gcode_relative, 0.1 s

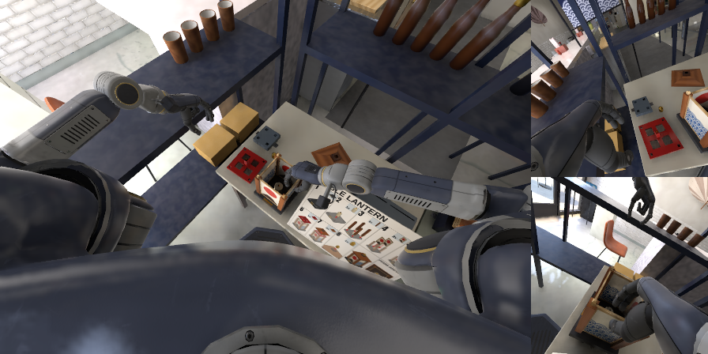R 317 -61 213, -11 17 -98, 56 83 8, 21, tips 15 29 125, 24 65 126, 6 65 126, -10 41 60, -22 40 54. L 449 267 330, -8 -22 -97, -94 34 0, 48, tips 15 -15 125, 24 -78 125, 6 -79 125, -10 -40 66, -22 -40 59. Base. Head 8 67. Camera 91 9 807, 38 5 -92, 14 -99 0

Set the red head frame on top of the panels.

T1 G91 G1 X4.0 Y-5.9 Z16.1 A0.5 B0.1 C-1.0 S24.9
T1 M100 (ring) 0.1 0.0 1.1
T1 M100 (little) -0.2 0.1 1.4
T2 G91 G1 X3.2 Y-15.9 Z-17.8 A2.0 B-0.7 C-1.0 S47.9
